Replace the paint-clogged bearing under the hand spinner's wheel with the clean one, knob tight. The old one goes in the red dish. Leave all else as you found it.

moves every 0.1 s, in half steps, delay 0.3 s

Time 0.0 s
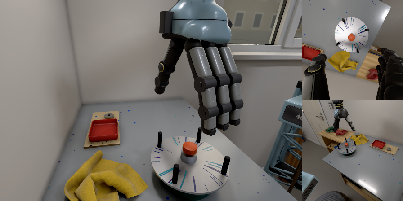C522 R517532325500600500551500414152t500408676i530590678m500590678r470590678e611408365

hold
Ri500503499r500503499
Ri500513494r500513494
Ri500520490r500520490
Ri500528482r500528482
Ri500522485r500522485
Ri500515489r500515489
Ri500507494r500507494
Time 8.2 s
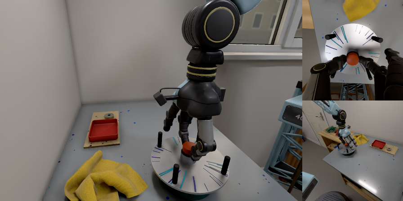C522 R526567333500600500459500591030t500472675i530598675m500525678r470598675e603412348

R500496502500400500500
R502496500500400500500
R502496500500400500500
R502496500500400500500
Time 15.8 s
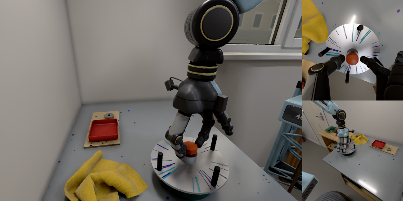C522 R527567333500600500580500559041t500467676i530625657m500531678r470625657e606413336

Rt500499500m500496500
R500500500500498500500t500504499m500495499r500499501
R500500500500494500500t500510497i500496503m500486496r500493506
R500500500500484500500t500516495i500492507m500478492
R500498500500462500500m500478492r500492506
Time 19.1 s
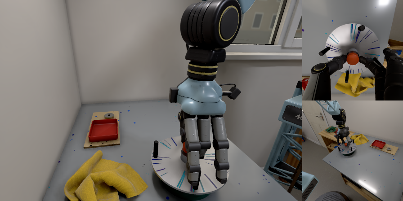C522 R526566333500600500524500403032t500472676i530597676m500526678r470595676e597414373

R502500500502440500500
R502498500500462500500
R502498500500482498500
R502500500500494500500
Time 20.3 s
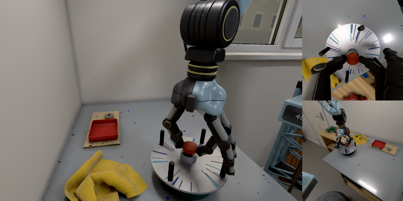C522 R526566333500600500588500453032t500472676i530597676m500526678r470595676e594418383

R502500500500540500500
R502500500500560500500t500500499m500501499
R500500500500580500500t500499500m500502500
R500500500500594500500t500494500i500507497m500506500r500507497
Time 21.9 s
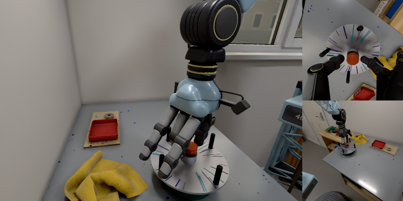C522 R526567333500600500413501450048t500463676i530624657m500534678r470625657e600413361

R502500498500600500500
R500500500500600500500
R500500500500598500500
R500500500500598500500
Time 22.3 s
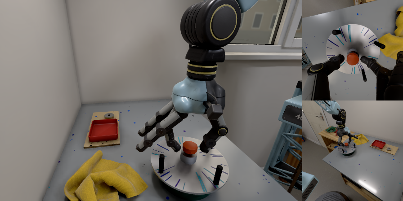C522 R526566333501600500400501509048t500463676i530624657m500534678r470625657e602412356

R500500500500598500500
R500500500500598500500
R500500500500598500500e506500476
R500500500500600500500
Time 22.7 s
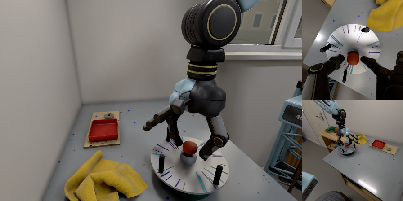C522 R527566333500600500437501578048t500463676i530624657m500534678r470625657e604412349

R500500500500600500500
R500500498500598500500
R500500500500598500500
R500500500500590498500
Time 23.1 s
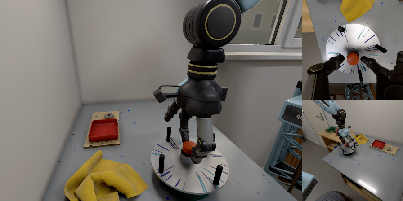C522 R526566333500600500493500600048t500463676i530624657m500534678r470625657e605412345

R500500500500578498500
R500500500500556500500
R500500502500536500500
R500500502502518500500
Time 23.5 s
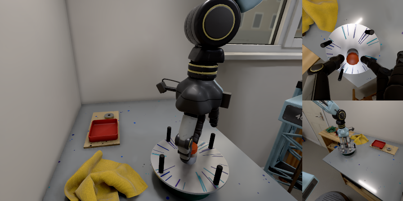C522 R527566333500600499564500577048t500463676i530624657m500534678r470625657e606413338

hold
hold
hold
R500500500500498500500t500502500m500499500
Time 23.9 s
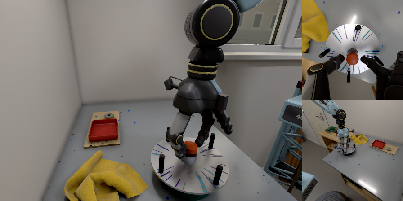C522 R526566333500600500580500560048t500463676i530624657m500534678r470625657e607413335

R502500498t500505500m500495500
R502500498500498500500t500505500
Rt500505500m500495500
Rt500505500m500495500
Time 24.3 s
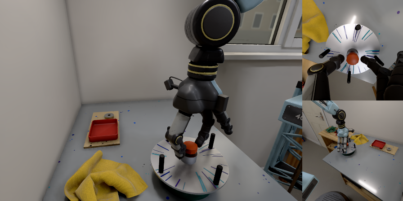C522 R526566333500600500580500561048t500463676i530624657m500534678r470625657e607413335

Rt500505500m500495500
Rt500505500m500495500
Rt500503499i500499501m500495499r500499501
R500500502500494500500t500509497i500494505m500486495r500495504
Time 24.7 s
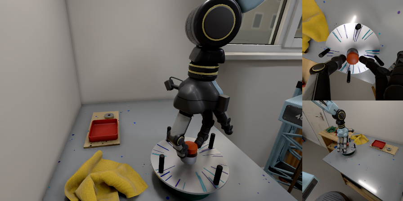C522 R527566333500600500579500561035t500470676i530624657m500528678r470625657e607413335

R500500502500484500500t500514495i500493506m500478492r500493506
R500500500500464500500t500515495i500492506m500477492r500493506
R500498500500442500500t500516495i500492506m500477492r500492506
R500498500500422500500i500492506r500492506e493496534
R500498500500408500500i500492505r500492506
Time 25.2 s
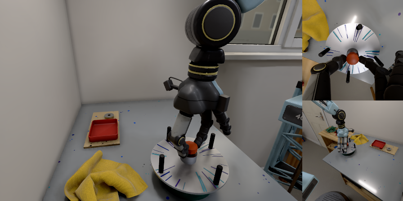C522 R527567333500600500576500565032t500471676i530620661m500526678r470621660e607413336

R500496500500400500500i500492505m500476491r500492505
R498498500500398500500i500492505r500492505
R498498500500400500500i500492505
R498496500500400500500i500492505r500494503
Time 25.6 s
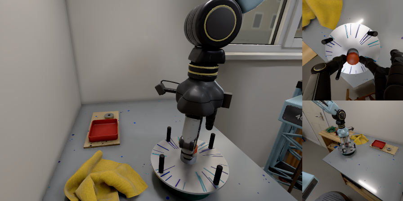C522 R527567333500600500526500597031t500472675i530609669m500526678r470611668e605412343

R498498500500400500500
R498498498500398500500i500495502r500495503
R498498498500400500500r500495502
R498498498500400500500
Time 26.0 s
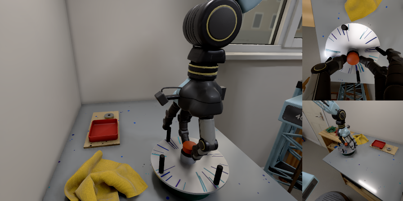C522 R527567333500600500465500594031t500472675i530602673m500526678r470604672e604412347

R498498496500400500500i500497501r500497501
R500498496498398500500r500495502e493500536
R500498496498398500500
R500498496500398500500
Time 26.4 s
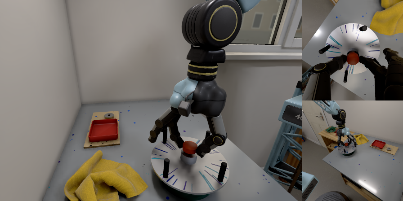C522 R527567333500600501412500548031t500472676i530597675m500526678r470599674e603412352

R500498496500400500500
R502498496500400500500
R502498496500400500500
R502498496500398500500
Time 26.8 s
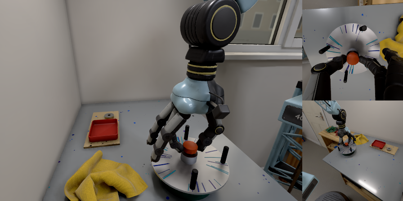C522 R526567333500600500402500478031t500472676i530595676m500526678r470598674e601412359

R502498496500398500500e491504537
R502498496500400500500
R504498498500400500500
R504498498500400500500
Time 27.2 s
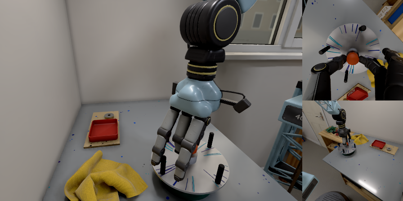C522 R526566333500600501440500420031t500472676i530595676m500526678r470597675e600413364

R504498498500398500500
R504498498500398498500
R504498500500400498500
R504498500500408498500
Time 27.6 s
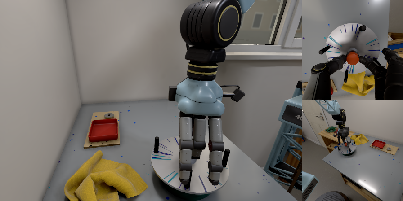C522 R526566333499600500516501401031t500472676i530595676m500526678r470597675e597415373

R504498500500418500500e489510539
R504500502500438500500
R504498502500458500500
R502498502500478500500
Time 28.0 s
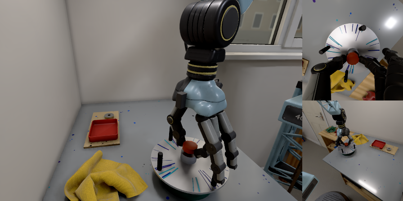C522 R526566333500600500570500428031t500472676i530595676m500526678r470597675e595416379

hold
hold
R502500502t500514495m500479492
R502500502500506498500t500506498m500490497r500499500
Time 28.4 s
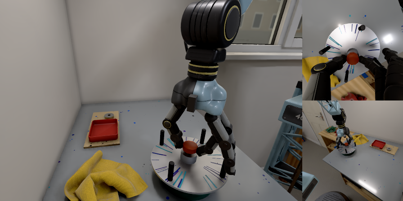C522 R526566333499600500589501455031t500472676i530595676m500526678r470596676e594417384

R502500502500512498500t500499500m500500501r500501500
R502500502500520500500m500501500r500501500
R502500502500540500500t500499500
R502500500500560500500m500500499
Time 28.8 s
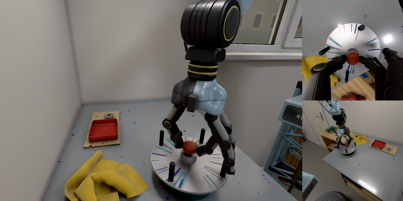C522 R526566333500600500589500454032t500471676i530595676m500526678r470594676e594418384

R502500498500582500500t500498500m500501500
R502500498500596500500t500494500i500506497m500505500r500505497
R500500500498602500500t500492500i500515492m500506500r500516491
R498498500498602500500i500515492r500517490
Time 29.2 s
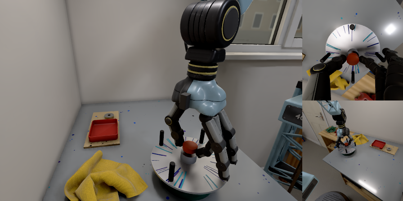C522 R526566333500600500570500429036t500470676i530595676m500528678r470596676e595416380

R500498500500600500500t500497500i500521486r500516490
R502498500500600500500t500500499i500517488r500514490
R502500500500600500500t500501500i500512491r500511491
R500500500500600500500i500506495r500508494
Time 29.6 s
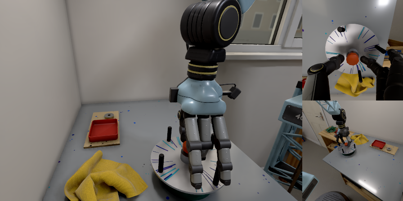C522 R526566333500600500506500400048t500462676i530608669m500534678r470611668e597414372

R500500498500598498500
R500500498500598500500i500502498
R500498502500598500500
R502498500500600500500e508498479
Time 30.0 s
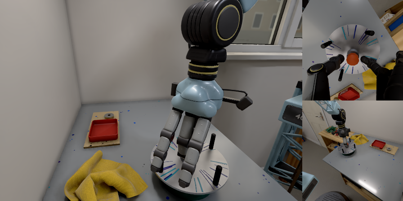C522 R526566333500600500433500426048t500463676i530623658m500534678r470624657e600413363

R500500500500600500500
R500500500500600500500
R500500498500598500500
R500500498500598500500
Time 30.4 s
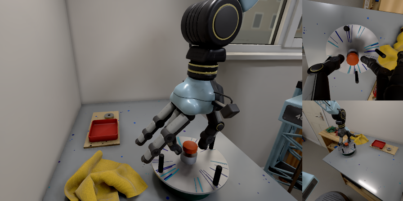C522 R527566333500600500401500488048t500463676i530624657m500534678r470624657e601412358

R500500500500598500500
R500500500500600500500
R502500500500600500500
R502500500500600500500
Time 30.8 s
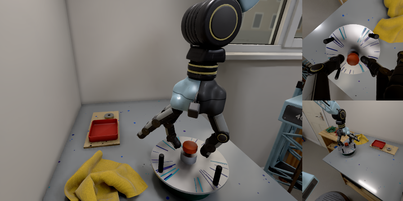C522 R526566333500600500416500555048t500463676i530624657m500534678r470624657e603412352

R500498500500598500500
R500500500500598500500
R500500500500598500500
R500500500500600500500
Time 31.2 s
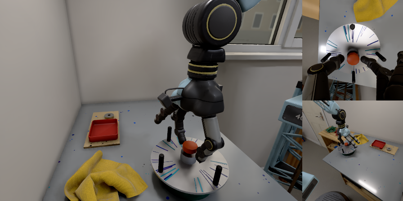C522 R527566333500600500464500593048t500463676i530625657m500534678r470624657e604412348

R500498500500600500500
R500500500500590500500
R500500500500578500500e504502480
R500500500500558500500
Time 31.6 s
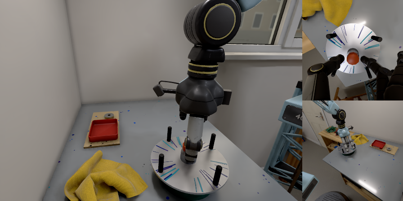C522 R527566333500600500542500591048t500463676i530625657m500534678r470624657e606412340

R500500500500540500500
R500500498500520500500
R500500500
hold
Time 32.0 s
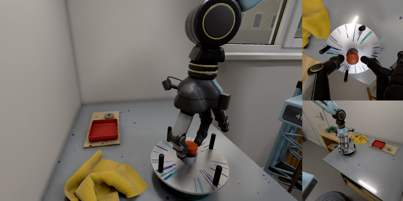C522 R527566333500600500577501564048t500463676i530625657m500534678r470624657e607413337

hold
R500500502t500501500m500499500
R500500504500498500500t500505500m500495500
hold
Rt500505500m500495500
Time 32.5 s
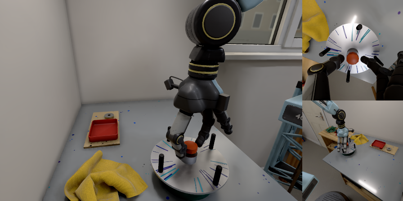C522 R527566333500600500579501562048t500463676i530625657m500534678r470624657e607413337

Rt500505500m500495500
Rt500505500m500495500
Rt500501500m500495500
R500500500500498500500t500503499m500496499
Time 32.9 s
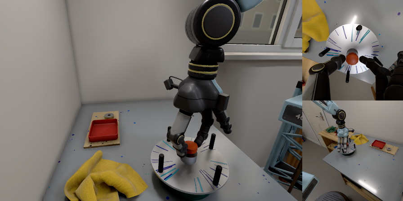C522 R527566333500600500578501563039t500467676i530625657m500530678r470624657e607413337

R500500500500494500500t500509497i500496504m500488496r500497503
R500500500500484500500t500515495i500493506m500480492r500493506
R500500500500464500500t500516495i500493506m500477491r500493506
R500500500500442500500t500516495i500492506r500492506
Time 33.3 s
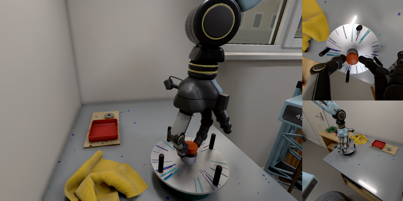C522 R527566333500600500577500564034t500469676i530624657m500526678r470624658e607413337

R500498500500420500500i500492506r500492506
R500498500502406500500i500492506m500477492r500492506
R500498500502402500500i500492505r500492505
R500498500500402500500i500492505r500492505
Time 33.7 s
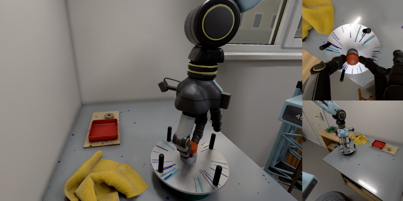C522 R526566333500600500548500588031t500471675i530615665m500526677r470615665e606412340

R500498500500402500500i500492505
R500498500500402500500i500492505r500493504
R500498500500404500500i500492504e495498534
R500498500500404500500
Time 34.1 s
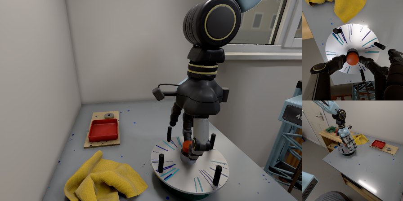C522 R526566333500600500489500599031t500471675i530606670m500526678r470606671e605412344

R500498500500402500500r500497502
R500498500500402500500i500496501r500497501
R500498500500404500500
R502498500500404500500
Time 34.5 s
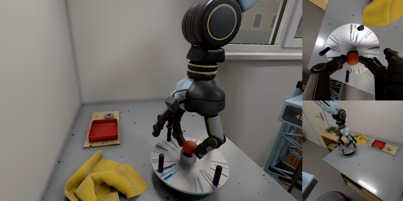C522 R526566333500600500428500570031t500471675i530598675m500526678r470601674e604412350

R502498500500402500500m500476491r500497501
R500498500500402500500
R500498500500402500500
R502498500500400500500e493502536
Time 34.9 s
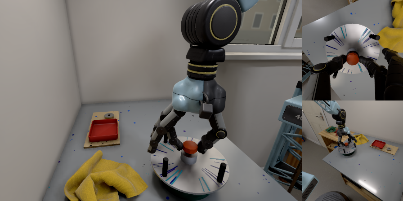C522 R526566333500600500400500508031t500472675i530594676m500526678r470598675e602412355

R502498500500398500500
R502498500500398500500
R502498500500400500500
R502498500500400500500
